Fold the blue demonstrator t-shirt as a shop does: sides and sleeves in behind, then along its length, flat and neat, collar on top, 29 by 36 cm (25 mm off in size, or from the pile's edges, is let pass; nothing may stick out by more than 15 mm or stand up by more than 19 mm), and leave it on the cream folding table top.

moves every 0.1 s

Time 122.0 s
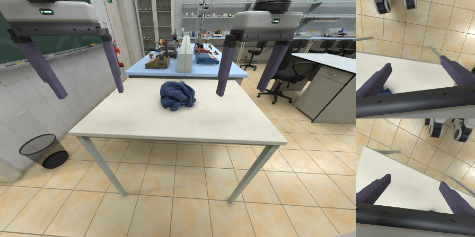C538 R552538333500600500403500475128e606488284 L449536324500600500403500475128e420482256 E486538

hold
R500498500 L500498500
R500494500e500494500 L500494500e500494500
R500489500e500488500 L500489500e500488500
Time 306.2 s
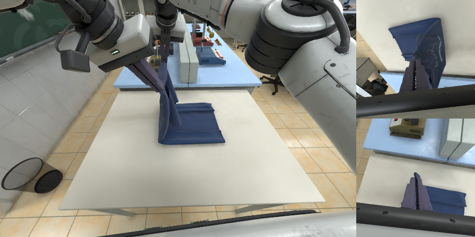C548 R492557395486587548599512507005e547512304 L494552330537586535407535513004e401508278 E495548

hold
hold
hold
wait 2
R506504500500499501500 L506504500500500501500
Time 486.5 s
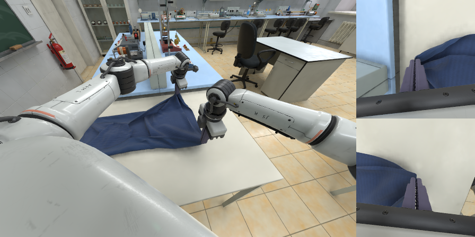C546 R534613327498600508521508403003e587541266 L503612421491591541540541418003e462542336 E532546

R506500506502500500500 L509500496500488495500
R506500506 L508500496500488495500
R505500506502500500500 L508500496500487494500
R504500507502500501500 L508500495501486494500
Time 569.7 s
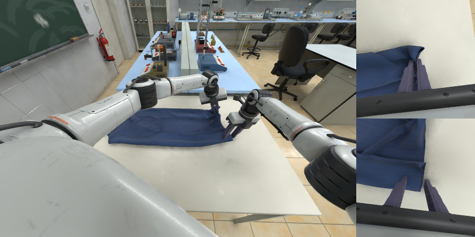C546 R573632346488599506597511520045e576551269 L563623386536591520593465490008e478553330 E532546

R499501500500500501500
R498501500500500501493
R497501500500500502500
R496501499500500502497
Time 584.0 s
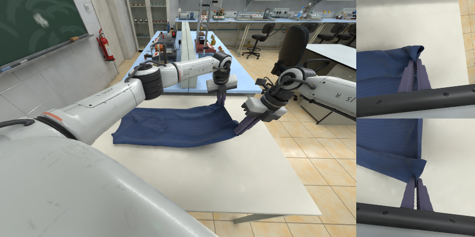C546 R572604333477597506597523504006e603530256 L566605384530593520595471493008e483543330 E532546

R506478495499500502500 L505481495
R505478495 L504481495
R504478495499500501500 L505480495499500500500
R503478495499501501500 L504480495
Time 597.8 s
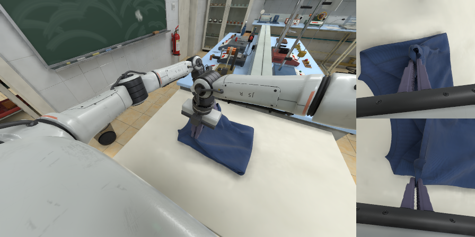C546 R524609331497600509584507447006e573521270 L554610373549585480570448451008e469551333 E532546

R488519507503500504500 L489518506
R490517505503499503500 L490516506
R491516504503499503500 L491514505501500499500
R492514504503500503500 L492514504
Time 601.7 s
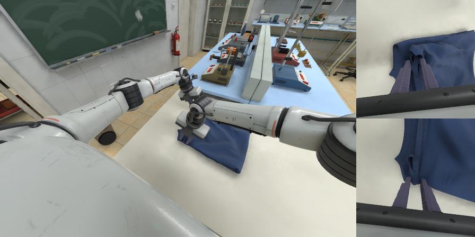C546 R513627337483597518583524449026e571535272 L539625383546588485574453451026e464556333 E532546

R492501505502499504500 L494500504503500504500
R492501504502499504500 L494500504502500504500
R492500505502500504500 L493500504502500504500
R494500504502500504500 L494500503502500504500
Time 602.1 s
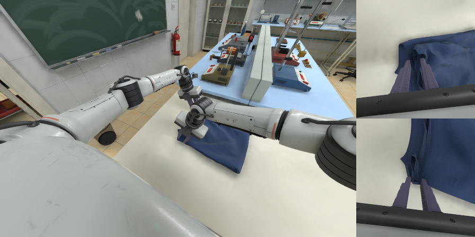C546 R510627339477595521581530451026e571537272 L536625384540591488576459450026e464555333 E532546

R495500503502500504500 L493499504502499504503
R497495501502500503500 L494494504502499503500
R499490499501500501503 L493490503501500502500
R500485497 L492487503
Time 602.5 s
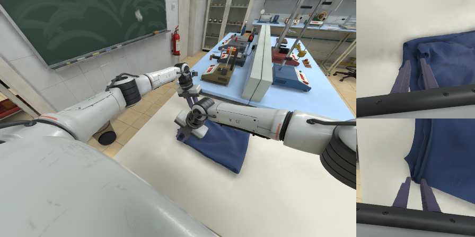C546 R508625340474594523580535451026e573537271 L533623386536593490579464449029e462553334 E532546

R500483496500500500505 L493485503501500501500
R500481496 L495482502501500501500
R501479493499500500504e505483498 L495481501500500502506
R505476485498500499500e509474495 L496478500500500501500
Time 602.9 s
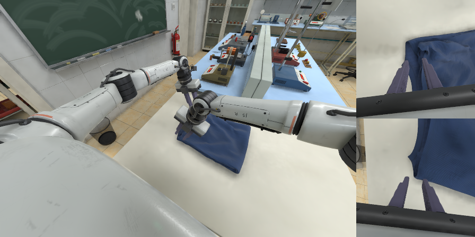C546 R508617337474594523580535451035e576530270 L530616387534594491579466449035e460550335 E532546

R509472476498500497504e513469492 L498475498500500500504
R511470469498500496500e516468489 L498472497
R512470468498500496500e517470487 L499472497
R508481479 L500483499
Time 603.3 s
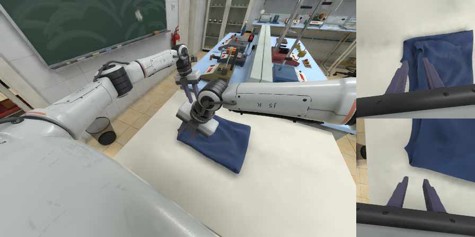C546 R513604325479595521582529450039e583516266 L529604386534594491579466449039e456545336 E532546

R503494492 L500495500
hold
hold
R516499495499500498500
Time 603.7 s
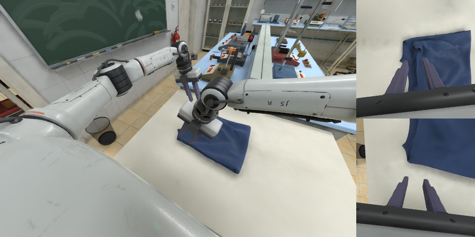C546 R514602323479596521582529450039e584515265 L529603386534594491579466449039e456544336 E532546

R532497490499499496500
R538496488500499495500
R538497487500499495500
R537497486499500495500
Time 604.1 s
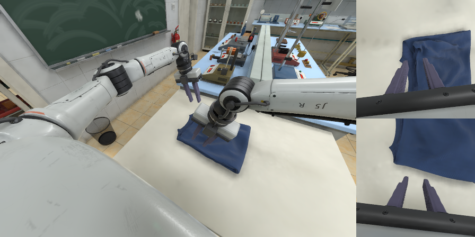C546 R529601319485597520584523451039e593511259 L529603386534593491579466449039e457544336 E532546

R537496487499500495500
R537496487499499495500
R538497487499499495500
R538497487500499495500
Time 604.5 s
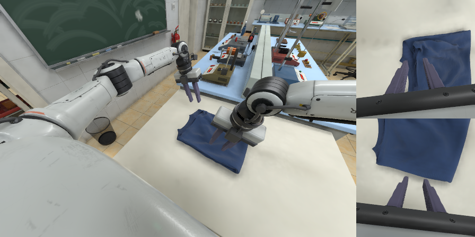C546 R545599313492598519586516452039e602508251 L529603386534593491579466449039e457544336 E532546

R537496488500499495500e516491480
R537496487499500495500e515492480
R537496487499500495500e515495480
R538497487499499495500e515496479
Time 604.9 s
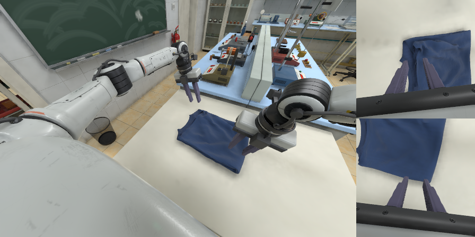C546 R562598307499598519587510452039e609505242 L529603386534593491579466449039e457544336 E532546

R537497488499499495500e514496479
R537496488500500495500e513496478
R537496487500500495500
R538496487499499495500
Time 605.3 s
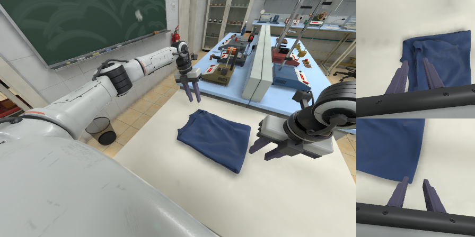C546 R579596302506598519588504453039e616503232 L529602386534593491579466449039e457544336 E532546

R535497488499499496500
R521498493
R507499498
hold
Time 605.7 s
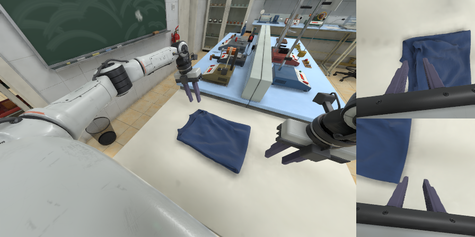C546 R588595299509598519589501454039e619504226 L529602386534594491579466449039e456544336 E532546

hold
L514503491501500500492
L528506482502500500485
L534508479502500500500
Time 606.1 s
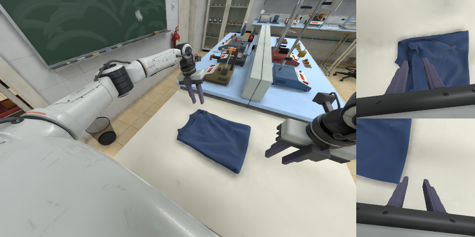C546 R588595299509598518589500454039e619504226 L535604382534594492579467449039e458545336 E532546

L534508480502500500477
L533508480502500500500
L533508480502500500494
L533508479502500500500
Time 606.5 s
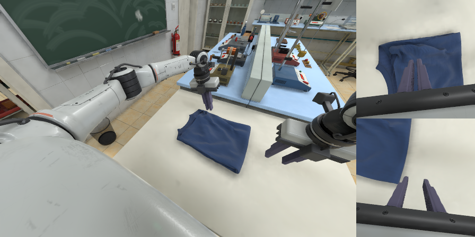C546 R588595299509598518589500454039e619504226 L550607373534594495579469448009e465547335 E532546

L533508480502500500492
L532508480502500500500
L533508481502499499500
L534508480
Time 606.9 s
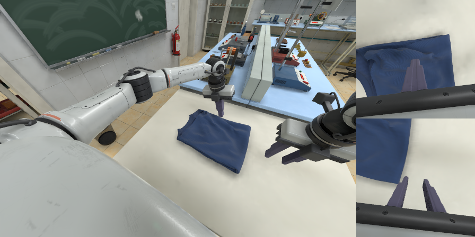C546 R588595299509598518589500454039e619504226 L565611365534594498580470447000e475548332 E532546

L535509479501500500500
L536509479
L536509480
L532509482
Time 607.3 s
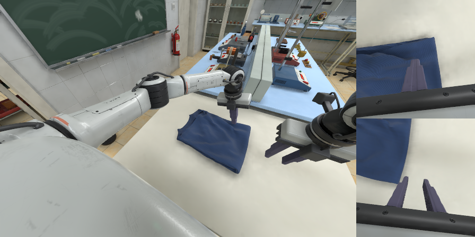C546 R588595299509598518589500454039e619504226 L580615356534594499580471447000e489549326 E532546

L526510485
L514513492
L503517499
L498517503
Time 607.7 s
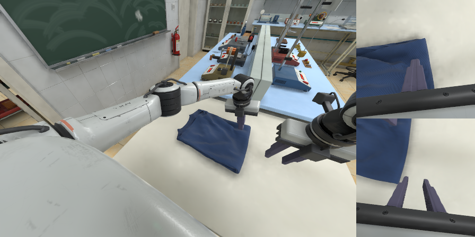C546 R588595299509598518589500454039e619504226 L587621352534594499580471447000e497551320 E532546

L496515504
L493509507
L489503511
L486500512
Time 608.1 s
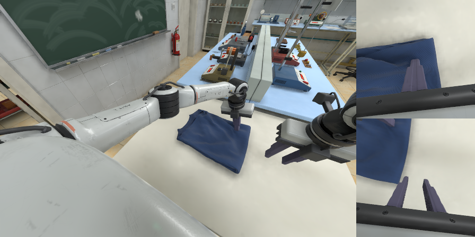C546 R588595299509598518589501454039e619504226 L584625355534594499580471447000e495553321 E532546

L484500513
L483501515
L482501516
L482500516
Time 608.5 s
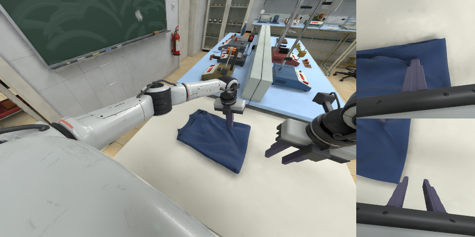C546 R588595299509598518589501454039e619504226 L577625361534594499580471447000e489554325 E532546

L481500516
L482500516
L484500514
L490500508
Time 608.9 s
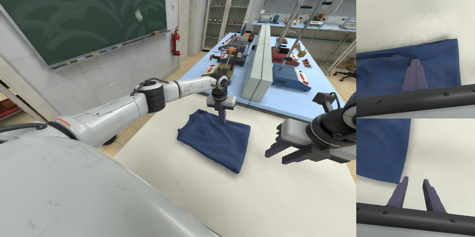C546 R588595299509598518589501454039e619504226 L569625368534594499580470447000e484554327 E532546

hold
L500500500
hold
L499500501
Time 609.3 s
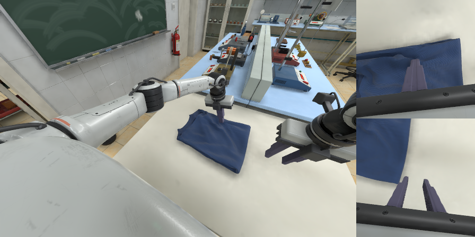C546 R588595299509598518589501454039e619504226 L568625368534594499580470447000e483554328 E532546

L494500505501500500500
L488500510503500500500
L484500514504500500500
L484500514504499500500
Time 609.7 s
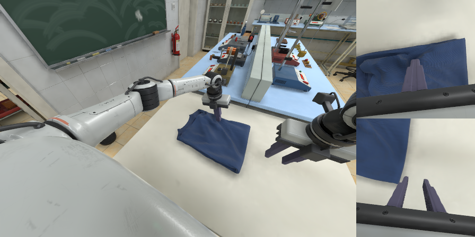C546 R588595299509598518589501454039e619504226 L564625372534594502579472446000e478554330 E532546

L484500514504499500500
L484500513504500500500
L485500513503500500500
L486500513503500499500
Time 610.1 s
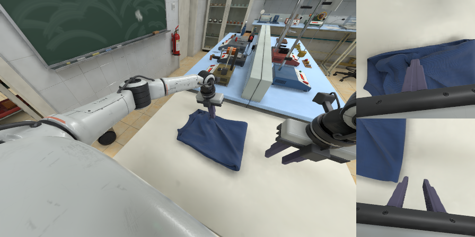C546 R588595299509598518589501454039e619504226 L557625378534594508580475445000e471554332 E532546

L487500513
L487501512501500500500
L489501511
L490501511
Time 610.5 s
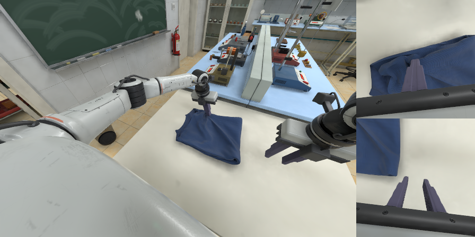C546 R588595299509598518589501454039e619504226 L551625383535593510580476444000e467554333 E532546

L490501511
L490501511
L492502511
L494504510501500500500
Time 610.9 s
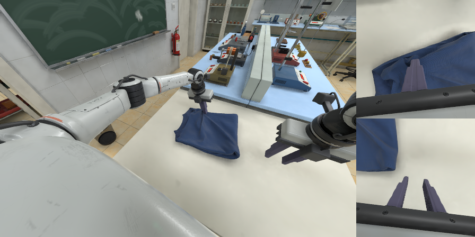C546 R588595299509598518589501454039e619504226 L547626388535593510580476445000e467554333 E532546

L495505510502500500500
L495506511502499499500
L496505510502500499500
L496503508
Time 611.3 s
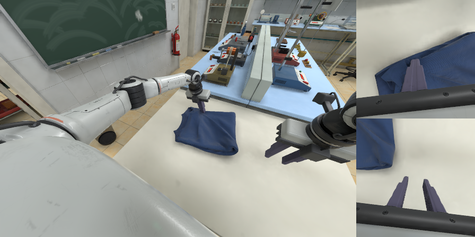C546 R588595299509598518589501454039e619504226 L545628392536593512580477444000e468555332 E532546

L498495505501500500500
L499487502
L499481501
L498479500500500500513
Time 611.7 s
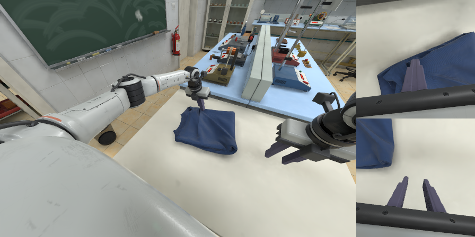C546 R588595299509598518589501454039e619504226 L544623394536593513580477444000e466553333 E532546

L494478499498500500500
L489478497495500500526
L485477495493501501500
L481477494493501501512
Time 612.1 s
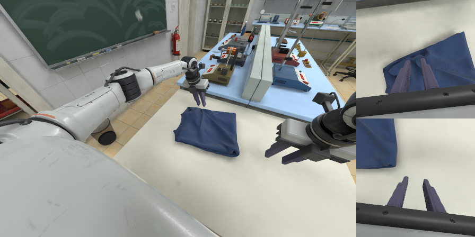C546 R588595299509598518589501454039e619504226 L541615393536593509580475445026e463548335 E532546

L479477495493500501500
L479478495493500501500
L486486496
hold
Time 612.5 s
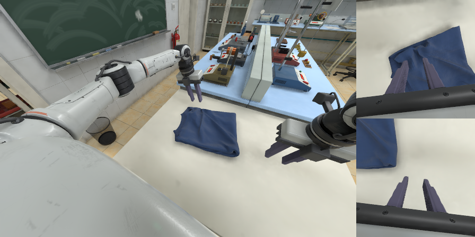C546 R588595299509598518589501454039e619504226 L532605391535594499580470447039e458545336 E532546

hold
hold
hold
hold
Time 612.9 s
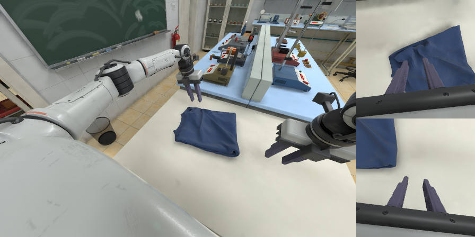C546 R588595299509598518589501454039e619504226 L532605390534594499580470447039e458545336 E532546

R513504505500505499503 L493501489500499501503
R525507511500509498506 L485503478501497503506
R529508513499510499500 L481504474501496503500
R530509513499511499509 L483503473501496503503
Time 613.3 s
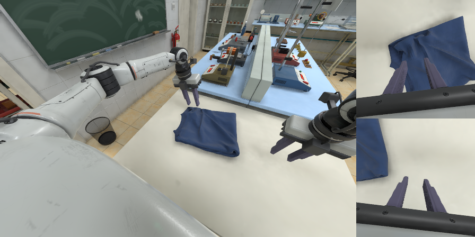C546 R598598303513598516582499443048e619506227 L526606381531595502583474451048e446546336 E532546

R531509512500511498500e498505508 L484503473500496503500
R530509512500510498504e497504509 L483503474500496503503
R529508513500510498500 L482503474500496503500
R529508513500511499503 L483503474501496503504
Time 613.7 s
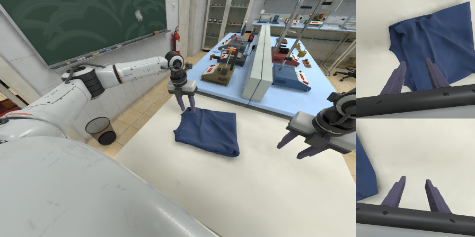C546 R612602309517598513572497430055e618509232 L518607370526596506587479456055e434546334 E532546

R530509512500511499500 L484503474501496503500
R530508513500510498503 L483503473500496504503
R529508513500510498500 L483503473500496504500
R529508513500510498503 L483503474500496503503
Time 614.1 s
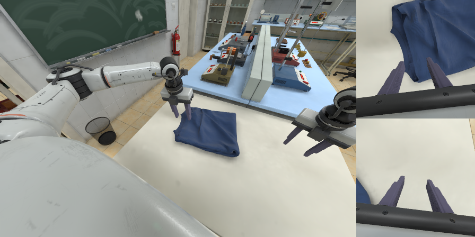C546 R625605315521597509559495420061e617514237 L511608358521597509591484461061e426546331 E532546

R529508512500510498500 L483503474500496503500
R529508512500510498503 L483503474501496503503
R530509513500511498500 L483503473501496503500
R527508512500510498500 L484503476500496503500
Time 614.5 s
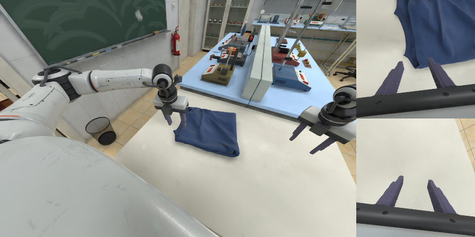C546 R636609319523597506547494412064e614521244 L505609348517598512593488466064e419545328 E532546

R516505507500506499500 L491502485
R506501503 L497500495500499501500
hold
hold
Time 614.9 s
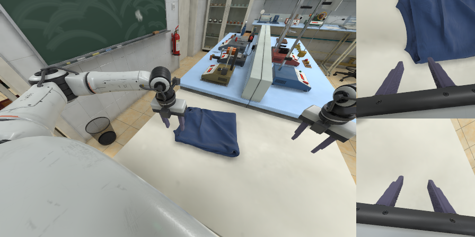C546 R640610321524597504543493410064e612524247 L502610344515598512594490469064e417545328 E532546

hold
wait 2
L501500500 B500500501
R499500501 B500500502
R498500502 L501500500500501500500 B500500503
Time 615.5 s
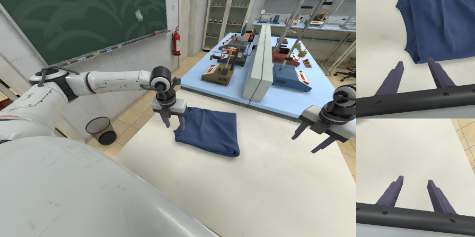C546 R640610321525597504543493410064e612524247 L502610344515598512594490468064e418545328 E532546

R498500503500499500500 L502500500 B500500505
R498500503 L503500500 B500500506
R498500503 L504500500 B500500507
R498500502 L505500500500501500500 B500500508
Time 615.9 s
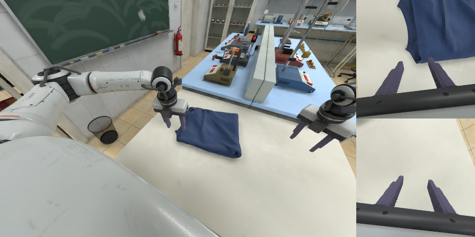C546 R639610323525597504544493410064e611525248 L504610344515598512594490468064e419546328 E532546

R498500502500499500500 L506500500500502500500 B500500509
R498500502 L507500499500502500500 B500500510
R499500503 L507500499500502500500 B500500511
R499500503 L508500500500502500500 B500500512
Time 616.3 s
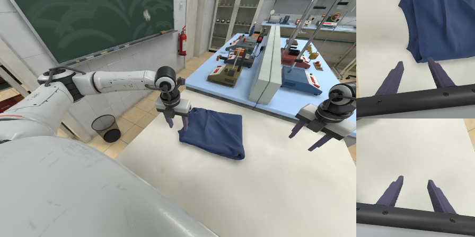C546 R638610324524597505544493411064e610525249 L507610343515598511593490465064e422546330 E532546

R498500502 L509500499500502500500 B500500513
R498500502 L510500499500502500500 B500500514
R498500502500499500500 L511500499500502500500 B500500515
R498500502 L512501499500503500500 B500500516
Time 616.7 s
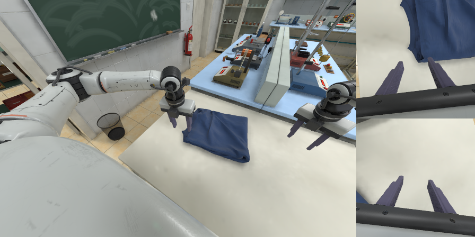C546 R638610325524597505545493411064e610525250 L511610343515598511592490462064e426547331 E532546

R499500502 L513501498500503500500 B500500516
R499500502 L513500498500503500500 B500500517
R499500502 L514499498500503500500 B500500518
R498500502500499500500 L514500497500503500500 B500500519
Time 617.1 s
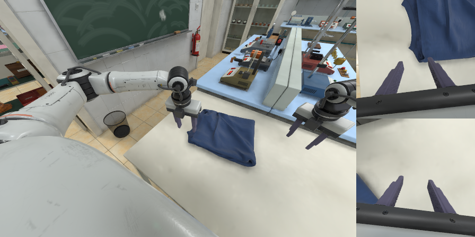C546 R637610326524597505545493411064e609526250 L517610342516598510590490458064e431547333 E532546

R498500502 L515500497500504500500 B500500520
R498500502 L516500497500504500500 B500500521
R498500502 L517500496500504500500 B500500521
L517500496500504500500 B500500522
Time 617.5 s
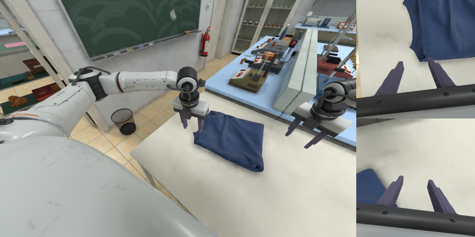C546 R636610326524597505546493411064e608526251 L524610341516598509587490452064e438548334 E532546

R500500501 L518500496500504499500 B500500522
R500500501 L518500496500504499500 B500500523
R499500501 L518500495500504500500 B500500523
R499500501500499500500 L519500494500504500500e518496502 B500500523
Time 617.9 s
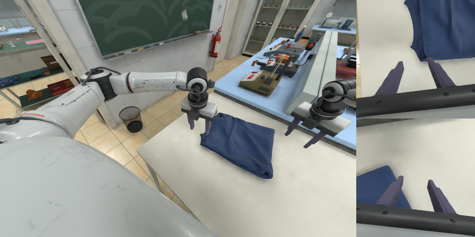C546 R636610327524597505546493411064e608526251 L532610339517598508584490447064e446549335 E532546

L519500494500505500500e518498501 B500500524
R499500501 L519499494500505500500e519501500 B500500524
L519500493500504500500e518500500 B500500524
L520500492500504499500 B500500525
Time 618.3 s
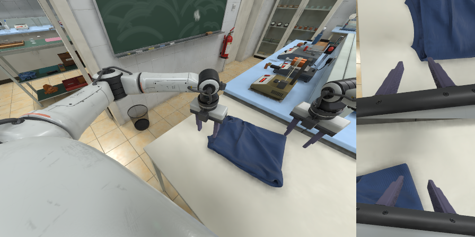C546 R636610327524597505547493412064e608526252 L540610336517598506580490441064e454548335 E532546

R500500501 L519500492500505499500 B500500525
L519500492500505500500 B500500525
L520500492500505500500 B500500525
L520500491500505500500 B500500524
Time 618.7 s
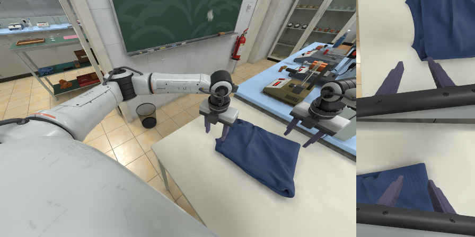C546 R636610327524597505547493412064e607526252 L549610333518598505576490436064e462548335 E532546

R500500499 L519500491500505500500 B500500524
L519500491501505500500 B500500524
L518500490501505500500 B500500525
L518500490500504499500 B500500524
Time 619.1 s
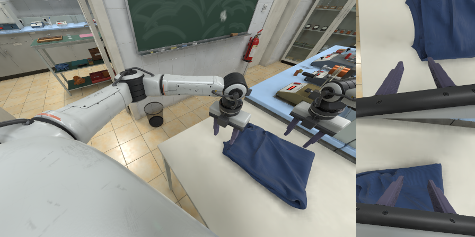C546 R636610327524597505547493412064e608526252 L557610328518598504570490430064e471548333 E532546

L518500490500504499500 B500500524
L518500489500505500500 B500500523
R501500499 L518500489500505500500 B500500523
L517500489500504500500 B500500522
